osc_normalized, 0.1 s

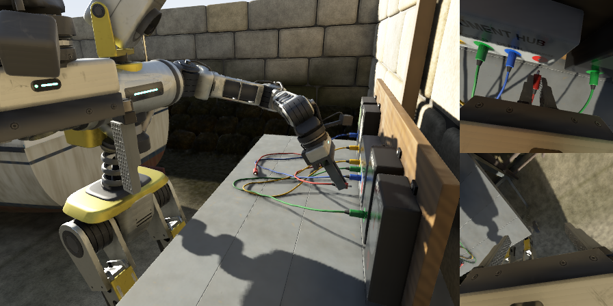R 381 -370 292, 0 0 -100, -21 -98 0, 110. L 529 198 83, 53 8 -84, 15 -99 0, 14. Base. Camera 619 -491 422, -47 80 -36, 87 49 -4

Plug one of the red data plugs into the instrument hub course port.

[0.000, 0.000, 0.000, 0.000, 0.000, 0.000, -1.00, 0.042, 0.008, 0.002, -0.001, -0.004, -0.002, 1.00, 0.000, 0.000, 0.000]
